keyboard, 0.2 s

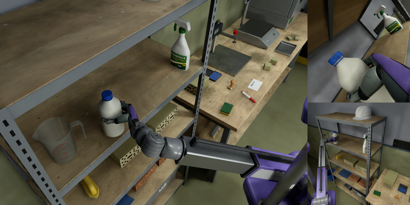R -172 698 648, -96 9 26, 26 0 97, 77, tips 15 1 123, 20 96 121, 3 90 123, -13 92 120, -28 92 103. Camera 1300, 0 71 70, 100 1 0

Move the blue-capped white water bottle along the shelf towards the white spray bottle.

> d20 w33 x15 ring 0 2 0 little 0 -1 1
